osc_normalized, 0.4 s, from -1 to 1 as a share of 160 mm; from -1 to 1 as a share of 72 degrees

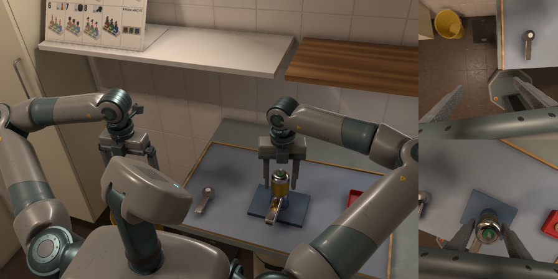R 531 -179 112, 0 1 -100, 19 -98 -1, 67. L 401 227 175, 0 0 -100, 0 -100 0, 128. Camera -311 -288 965, 73 28 -62, 29 -95 -8

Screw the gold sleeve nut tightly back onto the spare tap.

[0.001, 0.000, -0.005, 0.000, 0.001, 0.338, -0.05, 0.000, 0.000, 0.000, 0.000, 0.000, 0.000, -1.00]
